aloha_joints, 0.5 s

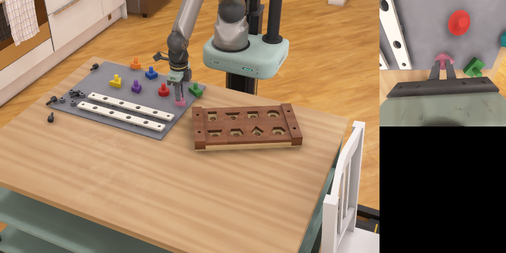R joints -9 27 -17 123 14 32 68, 457 -38 44, 0 0 -100, -100 -7 0, 14. Torso joints 480. Camera 1871 694 1098, -72 -35 -60, -43 90 -1
[-0.157, 0.465, -0.290, 2.149, 0.248, 0.554, 1.184, 0.13, 0.480]

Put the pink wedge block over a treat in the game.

[-0.187, 0.415, -0.298, 2.119, 0.205, 0.629, 1.180, 0.00, 0.480]
